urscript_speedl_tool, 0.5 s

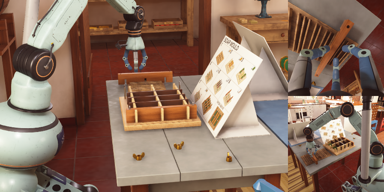R -54 541 2070, 0 100 0, -6 0 100, 38, tips 0 -27 147, 24 13 146, -23 13 147. Base. Camera 622, -1 31 95, 100 3 0

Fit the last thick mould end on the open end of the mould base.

speedl(in_tool([0.000, -0.003, 0.011, 0.00, 0.00, 0.02]), a=5)
rq_move(186)
set_thumb([0.000, 0.000, 0.000])
set_index([0.000, 0.000, 0.000])
set_middle([0.000, 0.000, 0.000])
set_base([0.000, 0.000, 0.000])
